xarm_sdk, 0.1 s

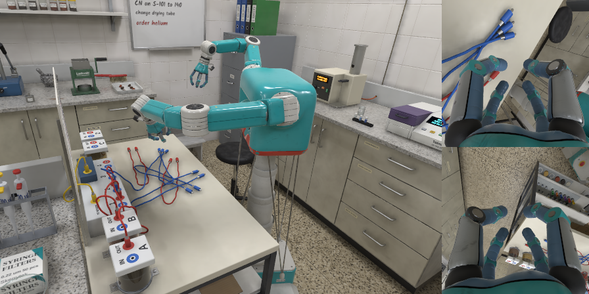R 331 -443 245, 29 0 -96, 1 100 0, 34, tips 0 -24 124, 24 0 123, 0 24 123, -24 0 123. L 496 17 123, -26 -52 -81, 35 -84 43, 34, tips 0 24 123, 24 0 123, 0 -24 123, -23 0 123. Base. Camera 366 1202 649, -10 -89 -44, -99 10 4
right.set_servo_cartesian([330.6, -443.1, 244.7, 179.9, 17.0, 179.6])
right.set_gripper_position(228)
right.move_thumb(0.0, -23.6, 123.7)
right.move_index(23.5, 0.0, 123.3)
right.move_middle(0.0, 23.5, 123.1)
right.move_ring(-23.5, 0.0, 123.3)
left.set_servo_cartesian([495.9, 17.0, 123.2, 152.4, 23.4, 10.9])
left.set_gripper_position(228)
left.move_thumb(0.0, 23.7, 123.2)
left.move_index(23.6, 0.0, 122.9)
left.move_middle(0.0, -23.5, 123.1)
left.move_ring(-23.5, 0.0, 123.3)
base.move(0.0, 0.0, 0.0)

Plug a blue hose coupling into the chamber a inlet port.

right.set_servo_cartesian([330.4, -443.2, 244.6, 179.9, 17.0, 179.6])
right.move_index(23.8, 0.0, 123.5)
right.move_middle(0.0, 23.7, 123.5)
right.move_ring(-23.8, 0.0, 123.5)
left.set_servo_cartesian([490.3, -10.9, 92.2, 149.0, 26.4, 9.9])
left.set_gripper_position(227)
left.move_thumb(0.0, 23.3, 123.3)
left.move_index(23.8, 0.0, 123.6)
left.move_middle(0.0, -24.0, 123.5)
left.move_ring(-23.3, 0.0, 123.0)
